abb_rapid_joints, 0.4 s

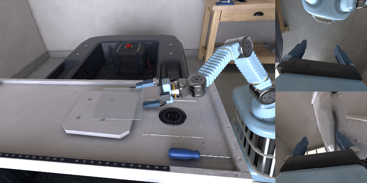R joints 85 14 45 82 -114 48 10, 342 -843 848, 4 -98 -21, -1 21 -98, 94. L joints -69 22 -19 60 -6 115 49, 311 -32 962, 0 0 -100, 0 100 0, 94. Torso joints 241. Camera 925 -758 1298, -80 -14 -59, -13 99 -7
T_ROB_R: MoveAbsJ [85.3,14.4,44.8,82.4,-113.8,47.7,10.3], vmax, fine, tool0;
T_ROB_R: g_MoveTo 94.0;
T_ROB_L: MoveAbsJ [-69.0,21.8,-18.6,59.5,-6.3,115.2,48.8], vmax, fine, tool0;
T_ROB_L: g_MoveTo 94.0;
Set_torso [241.4];

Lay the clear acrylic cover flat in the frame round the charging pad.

T_ROB_R: MoveAbsJ [84.1,17.6,44.1,77.5,-113.8,46.7,7.3], vmax, fine, tool0;
